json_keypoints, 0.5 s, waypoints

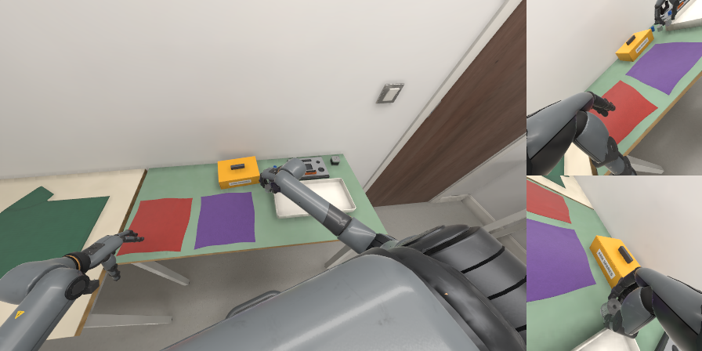R 550 -221 75, 0 0 -100, 93 38 0, 22, tips 17 28 123, 25 67 124, 6 66 124, -13 42 57. L 429 327 129, -1 1 -100, -90 44 1, 96, tips 17 13 122, 29 -106 123, 6 -107 125, -13 -41 67. Base. Camera 121 -28 739, 59 -23 -78, -36 -93 0
{"right": {"points": [549.9, -221.1, 195.3, 530.4, -229.2, 75.3, 569.0, -213.6, 75.2], "thumb": [16.7, 28.0, 122.9], "index": [25.3, 66.7, 124.4], "middle": [5.6, 65.6, 123.6], "ring": [-13.5, 42.0, 57.3]}, "left": {"points": [430.2, 326.4, 248.8, 376.5, 352.7, 129.6, 480.7, 301.6, 127.9], "thumb": [16.9, 12.9, 121.9], "index": [29.1, -106.0, 123.5], "middle": [5.6, -107.0, 124.6], "ring": [-13.1, -40.6, 66.7]}, "base": [0.0, 0.0, 0.000]}

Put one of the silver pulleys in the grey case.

{"right": {"points": [596.7, -304.1, 202.6, 584.8, -305.4, 82.5, 611.2, -304.6, 82.7], "thumb": [18.6, 42.2, 119.3], "index": [24.3, 57.3, 122.4], "middle": [5.6, 60.1, 122.1], "ring": [-13.5, 43.0, 56.3]}, "left": {"points": [430.3, 326.3, 248.5, 376.6, 352.6, 129.4, 480.7, 301.5, 127.7], "thumb": [16.8, 12.6, 122.0], "middle": [5.6, -106.9, 124.6], "ring": [-13.0, -40.6, 66.6]}}
